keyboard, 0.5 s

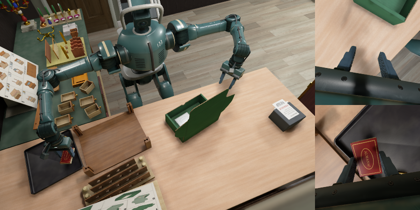R -507 910 345, 0 99 -17, -100 0 -4, 52. L 344 826 709, -17 97 -18, -73 0 68, 52. Base. Camera 968, -4 82 57, 100 5 0

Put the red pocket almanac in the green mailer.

R> d120 r40 w39 q21 x8
